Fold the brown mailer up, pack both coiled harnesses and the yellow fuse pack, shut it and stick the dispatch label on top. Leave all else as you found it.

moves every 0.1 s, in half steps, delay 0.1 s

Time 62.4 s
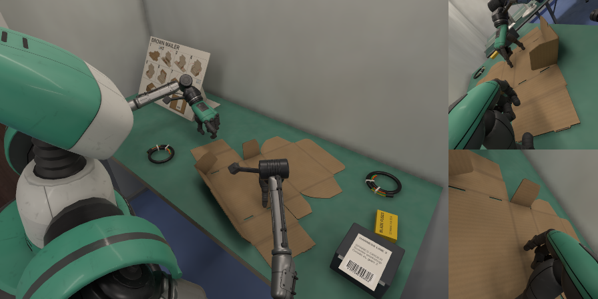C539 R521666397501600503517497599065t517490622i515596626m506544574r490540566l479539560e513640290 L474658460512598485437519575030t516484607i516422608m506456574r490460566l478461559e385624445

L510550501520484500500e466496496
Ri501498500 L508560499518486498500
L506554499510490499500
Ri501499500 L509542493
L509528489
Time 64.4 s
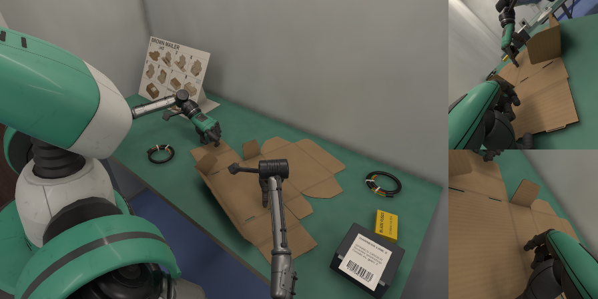C539 R521666397501600503517497599065t516490622i515596626m506544574r490540566l479539560e512640290 L477667456529593478436536568031t517485607i516422608m506456574r490460566l478461559e380629442

L505496491481506490500
L507494489485506494500
Ri503499500 L507492489490506499500
L509494491t501497499
Ri503500500 L509500491496502500500t500497499
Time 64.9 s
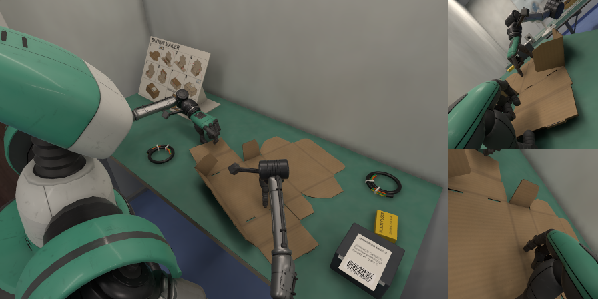C539 R521666397501600503517497599065t516490622i515595626m506544574r490540566l479539560e512640290 L477664456533589468441546567028t519482606i516422608m506456574r490460566l478461559e382631442

Ri503500501 Lt499498499
hold
Ri503499501 Lt498498500
L509504493t498499500
Ri503500500
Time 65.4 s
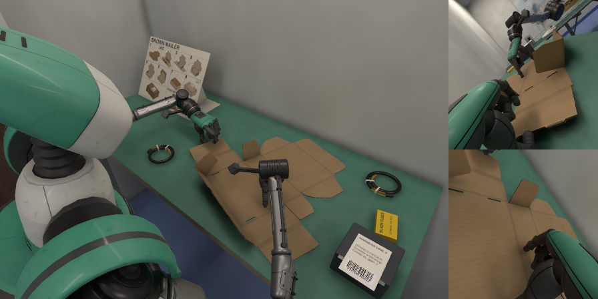C539 R521666397501600503517497598064t516490622i515595626m506544574r490540566l479539560e512640290 L477664455533589467442546567029t518483607i516422608m506456574r490460566l478461559e383631442

Ri503501500 Lt498498500
hold
Lt497498499
Ri504501500
Ri504502500 L507498491
L504490486498502502500
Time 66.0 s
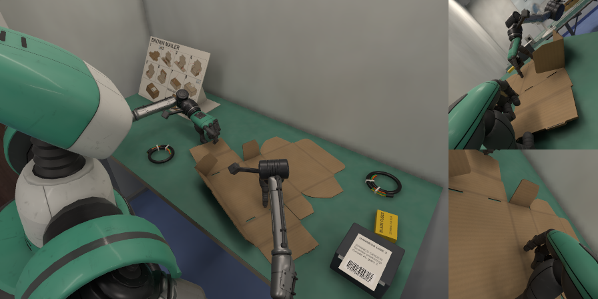C539 R521666397501600503517497598064t516490623i515595626m506544574r490540566l479539560e512640290 L477664455533589467441546567030t517484607i516422608m506456574r490460566l478461559e383631442

R496530500 L504482482
L508478481498502504500i500501500
L513476479499502506500t502500500i501506500
L517474474503502506500t503500500i501511500
L520476470507502509500i501512500e501484508
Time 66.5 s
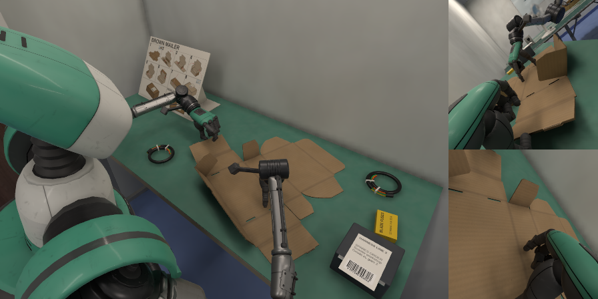C539 R521666397501600503517497598064t517490622i516595626m506544574r490540566l479539560e512640290 L477659453530590467441544567029t513484607i516424608m506456574r490460566l478461559e382629443

L522478466509502511500i500503500e503484508
Ri503503500 L517492472507502509500t503496500i500499499m500500499r500500499l501500499e503490506
L508508485503500506500t503496500m500500497r500500498l501500498e500500502
L502518498504500504500t502495499i500502499r500500497e498502500
L500516504t501494498i500504499m500500497l500500498
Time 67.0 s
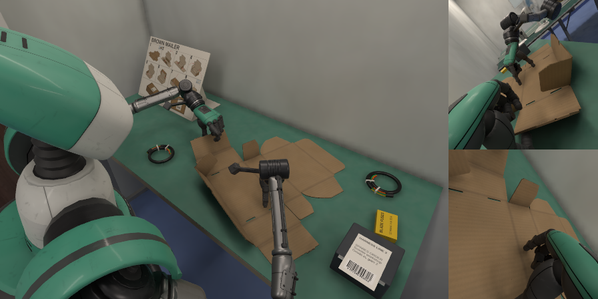C539 R521666397501600503517497598064t517491623i516596626m506544574r490540566l479539560e513640290 L479654447523594474438535571023t515482607i517431607m506456573r490460565l479461559e382626444

Ri503503499 L500514504502500502500t501494498i501505499m500500497r500499498l500500498
Ri502504499 L498516504504500504500t501494499i501505499m500500497r500499498l500499498
L500512504t501494499i501505499r500499498l500499498
Ri502504499 L502508504t501494499i500505499m500500498r500499498l500499498
Lt501493499i500505499r500499498
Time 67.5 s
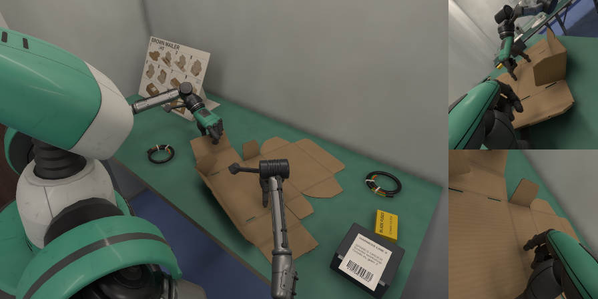C539 R521666397501600503517497599064t517491623i516596626m506544574r490540566l479539560e513640290 L478658447520595477438531572012t516474605i518438606m506456568r490459561l479460555e381626444

Lt501493499i501505499m500499498r500499498l500500498
Ri502503500 Lt501494499i501505499m500499498r500499497l500499498
Ri502502500 Lt501494498m500499498
Lt502491497i501506499m500500498
Lt502490497i501506499l500500499
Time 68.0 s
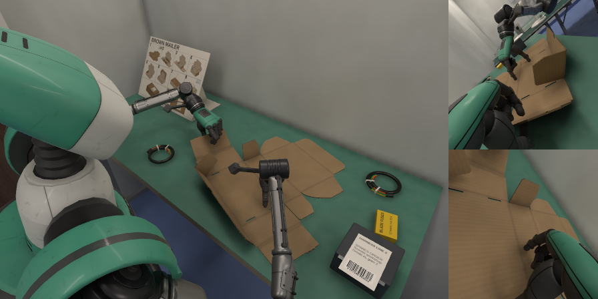C539 R521666397501600503517497599064t517490623i516596626m506544574r490540566l479539560e513640290 L478658448520595477438531572004t517469605i519444604m506456566r490457558l478459553e382626444

Ri502502500 Lt502490496i501506498m500500499r500500498
Ri502501500
Lm500499499
Ri503500501 Lt501491495
L507496495500500502500
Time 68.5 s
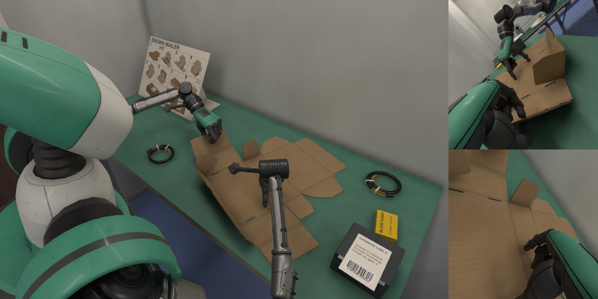C539 R521666397501600503517497599065t516490623i515596626m506544574r490540566l479539560e513640290 L478658448520595477438531572000t518466606i520449604m506455564r490456556l478459551e381626444

L509482491502500504500
Ri503500500 L512470483505504507500l500499499
L515464478507508507500
Ri503501500 L518462470509512509500i500502499
L521462462511512511500
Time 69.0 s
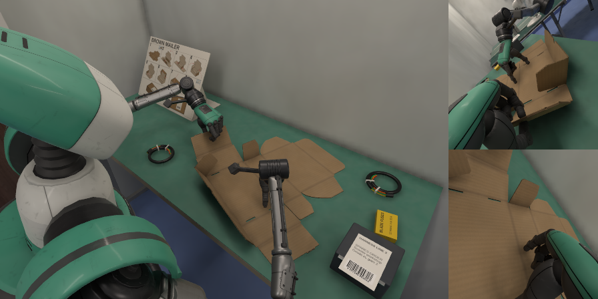C539 R521666397501600503517497599064t516490623i515595626m506544574r490540566l479539560e513640290 L479652445517597481440525576000t517465606i520450603m506454563r490456556l478458551e383624445

L523464456512510514500
L525470455512504514500
L528478453514500514500
L530484451514500514500
L532488447514500514500t503491494
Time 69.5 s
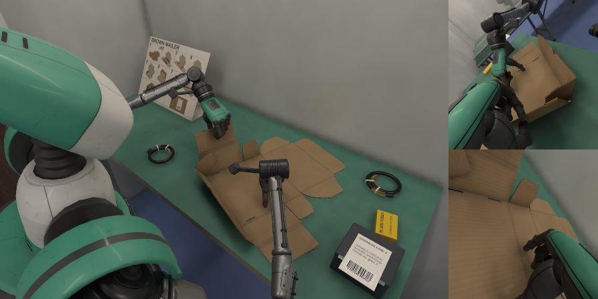C539 R521666397501600503517497599064t517490623i516595626m506544574r490540566l479539560e513640290 L484642435506600493443509582000t516465606i520450604m506454563r490456555l478458550e393622447

L532494447515498512500
L532500447515498512500
Ri502501500 L532504449513500512500e549492494
L532508449511500511500
Ri502502500 L532512449511498509500t503491495i500501500
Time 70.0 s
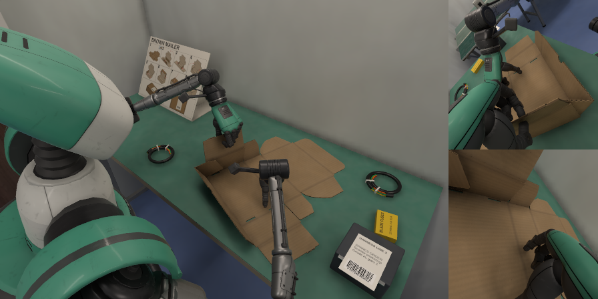C539 R521666397501600503517497599064t517490623i516595626m506544574r490540566l479539560e513640290 L491640422495600508443491582000t516466607i520451603m506454563r490456555l478458550e405620446

L525510461507498507500t502495497
L514506480502498504500t500499499i500499501
Lt500499498i500498500m500501499
Lt501499497i500497500
Ri502503499 Lt501500498i500497500
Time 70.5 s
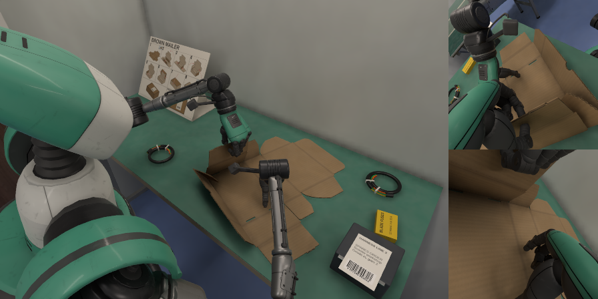C539 R521666397501600503517497599064t516490623i515595626m506544574r490540566l479539560e513640290 L495641415490598515444482581002t515469609i520451604m506453565r490456556l478458550e413620444

Lt501501498i499496500
Lr500499500
Lt501500497m500501498
hold
Ri502501500 Lt501498497
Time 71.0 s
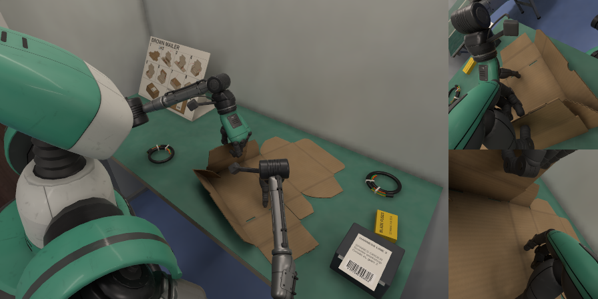C539 R521666397501600503517497599064t516490623i516596625m506544574r490540566l479539560e513640290 L495641414490598515444482581008t515473608i519446603m506454564r490456555l478458550e413620444

Lt502497497
Ri502500501 Lr500501500
Ri502499501
Lt502496496
Lr500500501
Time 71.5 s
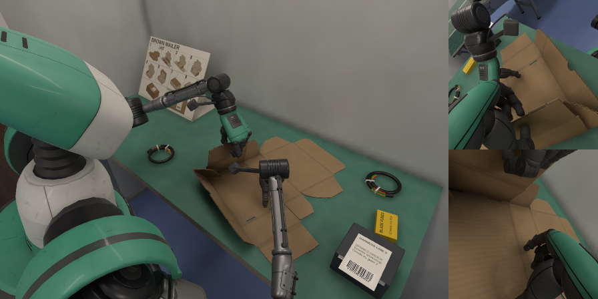C539 R521666397501600503517497599064t516490623i515596626m506544574r490540566l479539560e513640290 L495641415490598515444482581008t516473607i519446603m506454564r491456555l478458550e413620444

Ri503500500 Lt502495496
hold
hold
hold
Ri502499501 Lt501495496
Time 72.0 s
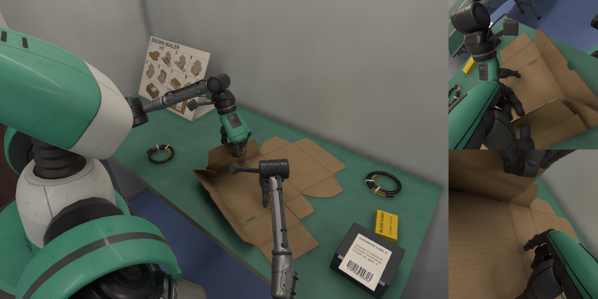C539 R521666397501600503517497599065t517490623i516595626m506544574r490540566l479539560e513640290 L495641415490598515444482581007t516472607i519446604m506454563r491456555l478458550e413620444

hold
Ri502498501
hold
Lt501497496
Ri502499500 Lr500500501
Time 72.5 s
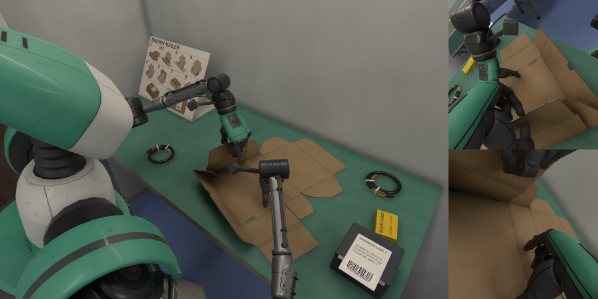C539 R521666397501600503517497599064t517490622i516595626m506544574r490540566l479539560e513640290 L495641415490598515444482581007t516471607i519446604m506454564r491456555l478458550e413620444

Lt501497497
Ri502500500 Lm500502498
hold
Ri502499501 Lt501498497
Lt501498498r499501502
L502498502496498500500t502501499i499493502m500503501r499501503l501502502
L499478508489498493500t502507499i498486503m500502504r499503508l500501503
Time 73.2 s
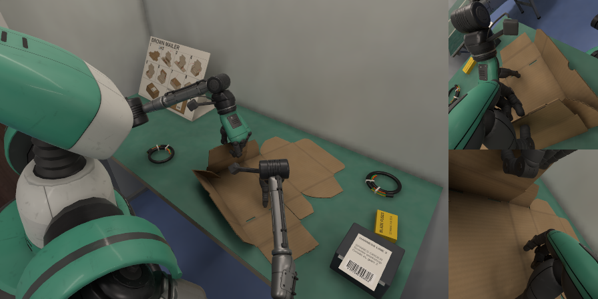C539 R521666397501600503517497599064t517490623i516595626m506544574r490540566l479539560e513640290 L495641415490598515444482581007t516472607i519446604m506454563r491456555l478458550e413620444

L495456511479498487500t501513500i497482503m500503507r499503511l501502506
Ri502500500 L494446513474496483500t502518506i497480507m500502508r500501504l500501503
L501456506476492485500t501523513i497480515m500500507r500500503l501502503
Ri502501500 L520490488489480493500t496525514i499484517r501500501l501501503
L536528470500470502500t500523509i500484512m500498502
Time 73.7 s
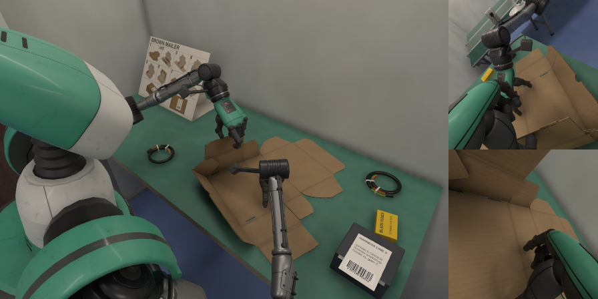C539 R521666397501600503517497599064t517490623i516595626m506544574r490540566l479539560e513640290 L494632415500600500441500581032t518488611i516423611m506458571r490459564l478460556e408620446

L536568470504470504500t501515502i501484503
R494524497494496501500i502501500 L527596479504476502500t504507499i500488499l500500501
R489502491500484502500i502502500 L515612490502482502500t501502499i500492498l500500501
R484478482506472503500 L506606497502488500500t502498501e475530491
R485452476512466501500 L500578502t502494503l499500502
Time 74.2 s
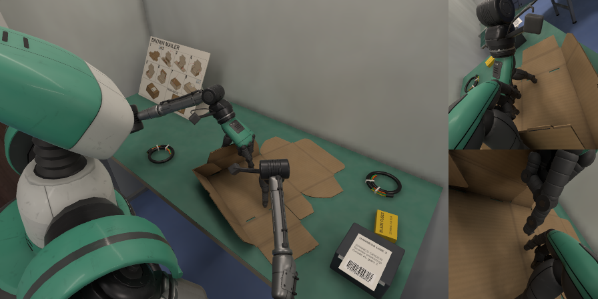C539 R521666397501600503515497599064t517491623i516597626m506544574r490540566l479539560e513640289 L501646409500600500425500566077t518518621i515397624m506456574r490459566l479461558e407626443

R485438476514466502500t498497500i499506498 L496554504t501489504l500502504
R481432472516468502500t497496500i498507498 Lt499482507l501502504
R478430463520470502500t497497500i498507498 Lt497477509l501503505
R475426453524476505500 L495524505t496474510l501503506
R472424444527480507500 Lt496472510l501503507
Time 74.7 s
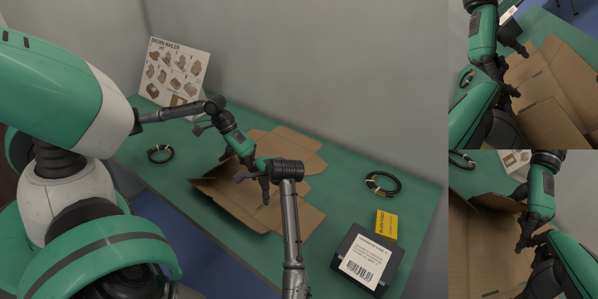C539 R515650388497599517484483597071t516488623i516605624m506544574r490540566l479539560e515636279 L502654409499600504423496564086t520527616i515395624m506456574r491459566l477458555e407627443

R467424438531482508500 L497526506490496497500t495470509l502503507
R473432442529486507500 Lt495468509l502504508
R486460468515492506500 Lt495466509r499501500
R497488492 Lt494465508l503504509
Lt494464508l503504509
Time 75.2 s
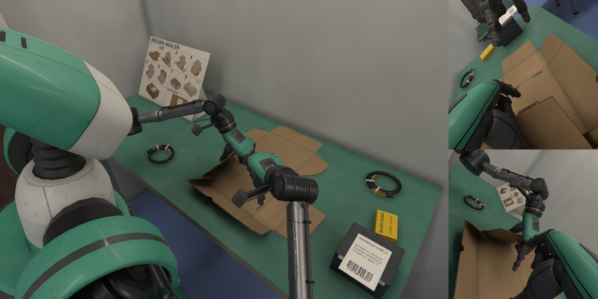C539 R508632375489592539473460587072t515488623i515606624m506544574r490540566l479539560e511634262 L501653409499600504423496564082t518522619i515395624m506456574r490459566l477458556e407627443

R504502504500500502500 Lt494462508l503504510
Lt493460508l504504510
hold
Lt493461507
hold
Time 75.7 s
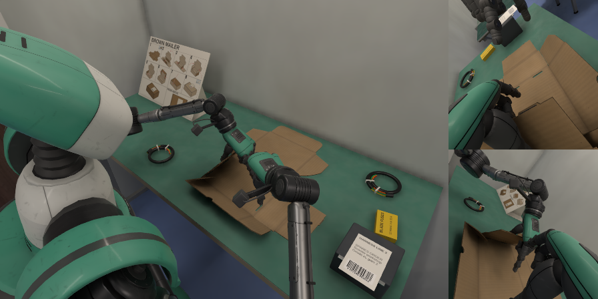C539 R508632375488591539473459587072t515488623i515606624m506544574r490540566l479539560e511634262 L501653409499600505423496564079t516520620i515395624m506456574r490460566l477459557e407627443

R505504507 Lt493462506l503503509
Lt494462506r501500500
R505504507 Lt494462506l503503509
hold
Ll502503509
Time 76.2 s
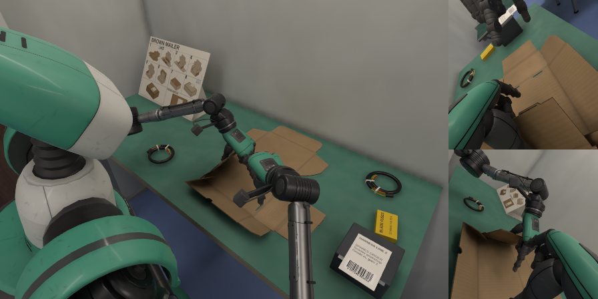C539 R508632375488591539473459587072t515488623i515606624m506544574r490540566l479539560e511635262 L501653409498600505423495563076t515517621i515395624m506456574r490460566l479459557e407627443

Ll502503510
hold
Lr499500500
Lt496471503l501503510
Lt501485501l500500501
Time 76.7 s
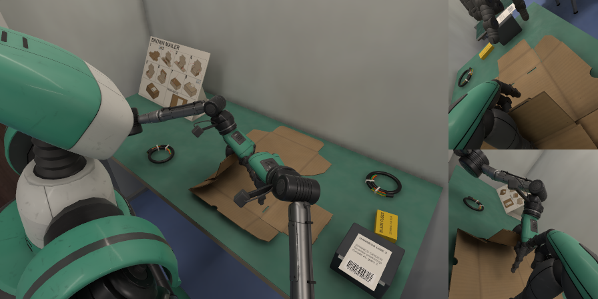C539 R509633375488591539473459587072t515488623i515606624m506544574r490540566l479539560e511635262 L501655409498600503423496563058t509499626i515395624m506456574r491460567l481462565e407628443

Lt502490501l500499499
Lt503494501l500499498
Lt505497501l500499497
Lt506500501l500500497
Lt508501500l500499496
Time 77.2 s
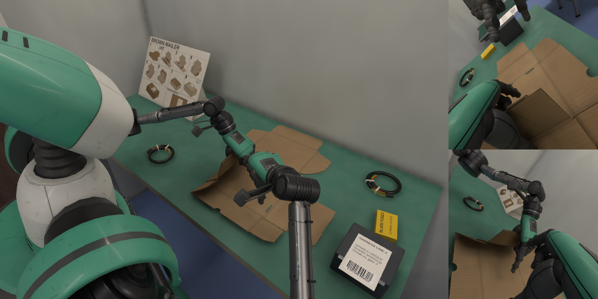C539 R509632375488591539473459587072t515488623i515606624m506544574r490540566l479539560e511635262 L501655409499600502422498563058t509498626i515395624m506456574r490459566l479461566e406628443

Lt508502500
Lt508501500l500500497
Lt507501500l500501497
Lt506500500l500501497
Lt505500500l500501497
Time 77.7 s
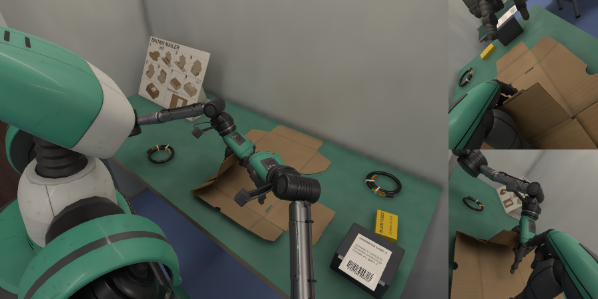C539 R509632376488591539473459587072t515488623i515606624m506544574r490540566l479539560e511635262 L502656409499600501422499563068t515508624i515395624m506456574r490460566l479460561e405628442

hold
Lt504498500
Lt503498500
Ll501501499
Ll501501500
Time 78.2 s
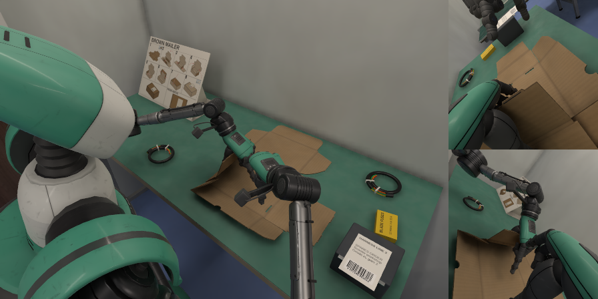C539 R509632376488591539473459587072t515488623i515606624m506544574r490540566l479539560e511635262 L502656409500600501422500563071t518511623i515395624m506456574r490460566l478461559e405628442

Lt503497500
Lt501497500
hold
Lt500497501
Ll501500501
Lt500496501
hold
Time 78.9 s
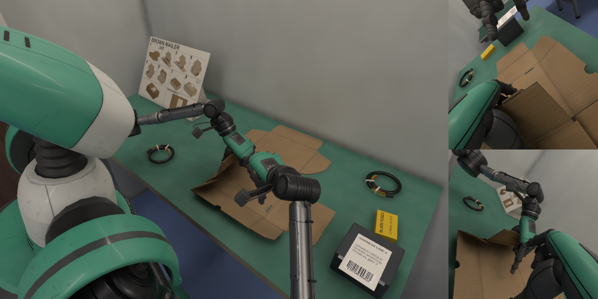C539 R509632376488591539473459587072t515488623i515606624m506544574r490540566l479539560e511635262 L502656409500600501422499563071t518512622i515395624m506456574r490460566l479461559e405628442

Lt499496501
Ll501501501
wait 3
Lt499496500
hold
Lt498496500
Lt498497501
hold
Ll500500501
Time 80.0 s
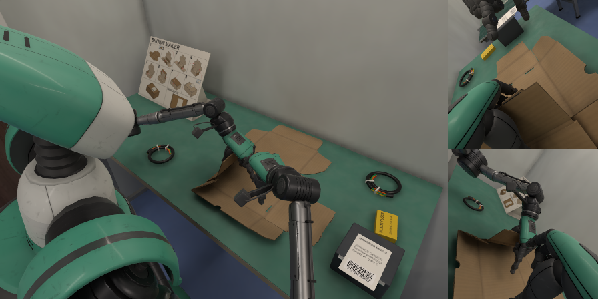C539 R509632376488591539473459587072t515488623i515606624m506544574r490540566l479539560e511635262 L502656409500600501422499563070t517510622i515395624m506456574r490460566l479461560e405628442

hold
Ll500499500
hold
hold
Lt498496500l500500499
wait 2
Lt498497501l501501500
hold
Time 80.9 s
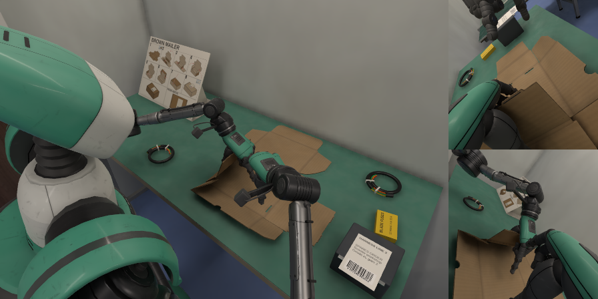C539 R509632376488591539473459587072t515488623i515606624m506544574r490540566l479539560e511635262 L502656409500600501422499563070t516510622i515395624m506456574r490460566l479461560e405628442

hold
hold
hold
Lt497496500
hold
hold
hold
Lt497497501
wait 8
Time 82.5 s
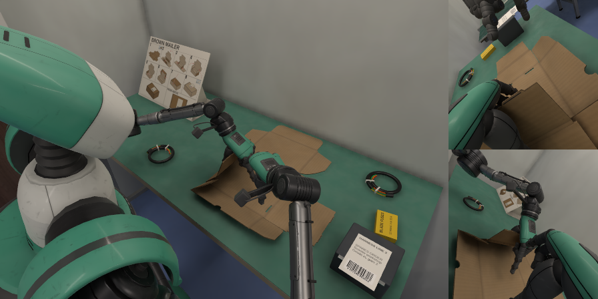C539 R509632376488591539473459587072t515488623i515606624m506544574r490540566l479539560e511635262 L502656409499600500422499563070t515510623i515395624m506456574r490460566l479461560e405628442

hold
hold
hold
Lt499497500
hold
Ll501500499
hold
hold
Lt498497501
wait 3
Ll501501500
hold
hold
Ll501500500
hold
hold
R505502505 Lt499497500
R533510524492496497500
R563518546485492494500
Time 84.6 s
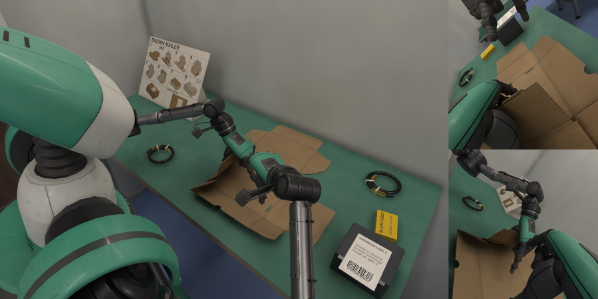C539 R510633376488592538473460588072t515488623i515606624m506544574r490540566l479539560e511635263 L502656409499600501422499563070t515510623i515395624m506456574r490460566l479461560e405628442

R576522559481490494500 Lt499497501
R576524559481490494500
R569530561481494492500
R559540563479502491500
R535556563477512491500 Ll500500501
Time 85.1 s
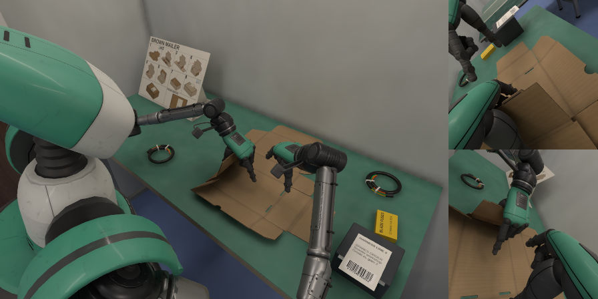C539 R527639390490597523464475590072t515488623i515606624m506544574r490540566l479539560e518631285 L502656409500600501422499563070t515511623i515395624m506456574r490460566l479461560e405628442

R513568562477518491500 Ll500499500
R497576560477522491500 Ll499500500
R491578555479524491500
R485576543487516492500 Lt499497500l500501500
R481572528496508496500
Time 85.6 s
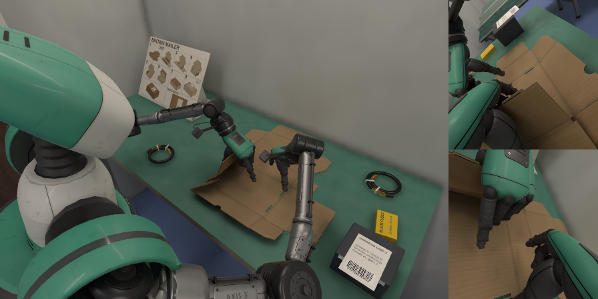C539 R530657405498600502477498597072t515488623i515606624m506544574r490540566l479539560e517629303 L502656409500600501422499563070t515510623i515395624m506456574r490460566l478461560e405628442

R484560512
R494542503 L498502502t499497501l501500500
R498530498498500500500 L495486505496500500500
R500530498 L493468511494498497500
Rt501503501 L494456515492498497500t501496501
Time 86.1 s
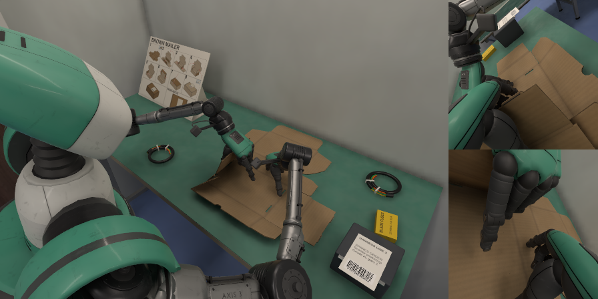C539 R528666409500600501481499598073t514486622i514605624m506544574r490540566l479539560e515633305 L500654409500600500422500563070t514511622i515395624m506456574r490460566l479461560e405628443

R500530498 L494452513
Ri502501500 L492452517496498500500t501498500
Rt502504502 L490454519496496500500t501499500
L487454521496496500500
Rt502505502i502502500 L485456522498496500500t501500500
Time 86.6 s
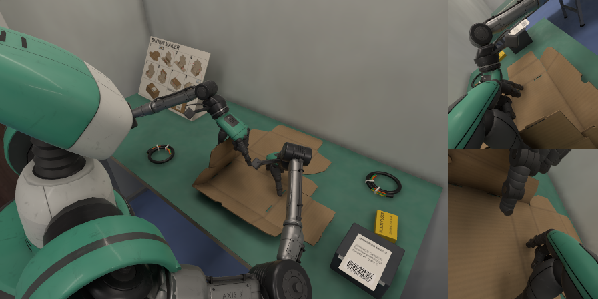C539 R528666409500600502481499598073t514486622i514605624m506544574r490540566l479539560e515633305 L497641413502600495421504561067t515508623i515395624m506456574r490460566l479461560e402624445

L485454524500494500500t500502501
Rt502505501 L483456524500494502500t500503500
Rt502506501i502502499 L483456524500494502500t500504500
L485458522
Rt502507502i503503499 L492474517500498500500
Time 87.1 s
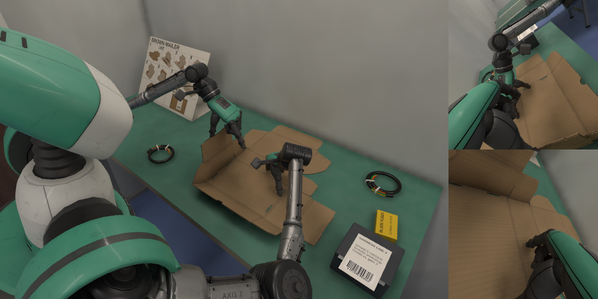C539 R528666409501600501481499598073t515486622i515605624m506544574r490540566l479539560e515633305 L492629418502600495418505557071t515511623i515395624m506456574r490460566l479461560e399620447

hold
Lt500499500
Rt502506501
hold
hold
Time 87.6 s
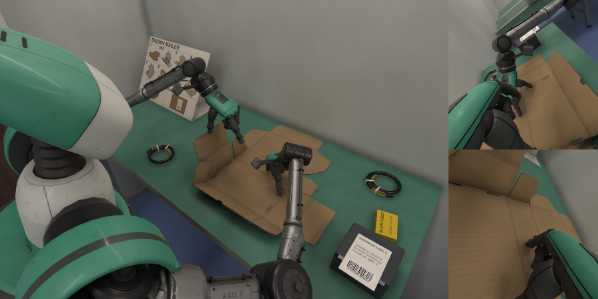C539 R528666409501600501481499598073t515486622i515605624m506544574r490540566l479539560e515633305 L491627419502600495417505556071t516511623i515395624m506456574r490460566l479461560e398618448

hold
hold
hold
hold
Ri501502499
hold
hold
Rt501506502
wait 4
Rt501506501 L504502502
hold
hold
Ri502503498
Ri502504498
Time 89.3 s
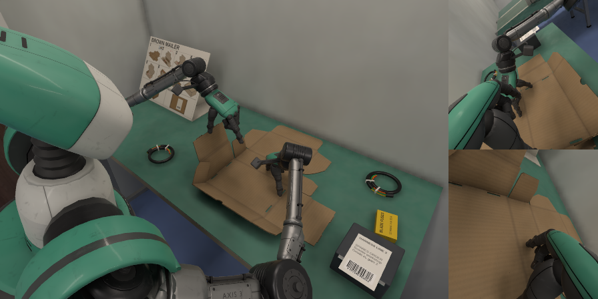C539 R528666409501600501481499598073t515486622i515606624m506544574r490540566l479539560e515633305 L491627419502600495417505556071t515511623i515395624m506456574r490460566l479461560e398618448

hold
Ri502504498
hold
Ri502505498
hold
hold
Ri502505497
hold
Ri502506497
hold
hold
Ri502506497
hold
hold
Ri502507497
hold
hold
hold
hold
hold
hold
hold
Ri502507496
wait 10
Ri502508496
hold
hold
hold
hold
Ri502507497
Ri502506497
Ri502506497
Ri502505497
hold
Ri502505497
Ri501505497
Ri501504498
hold
hold
Rt502505501
hold
Ri502504498
hold
hold
hold
Ri501503498
hold
hold
hold
hold
Rt501506501
hold
hold
L495502511498500500500t500495501i500506501
L486502520498500498500t500488502i500513502
